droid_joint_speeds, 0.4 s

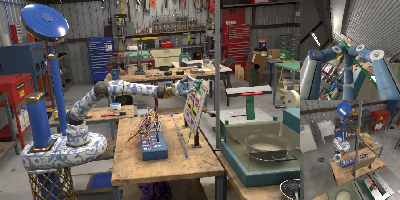R joints -135 -50 -126 72 -155 61 -65, 755 -341 1360, 64 -72 26, 17 -20 -96, 7, tips 0 -17 147, 9 0 143, -8 0 143. Torso joints 580. Base. Camera 471 -1662 1685, 3 96 -27, 100 -6 -7

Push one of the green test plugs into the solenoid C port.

[-0.15, 0.03, -0.01, -0.58, -0.23, -0.27, -0.11, 0.96, 0.000, 0.000, 0.000, 0.000, 0.000, 0.000, 0.000, 0.000, 0.000, 0.000, 0.000, 0.000, 0.000]
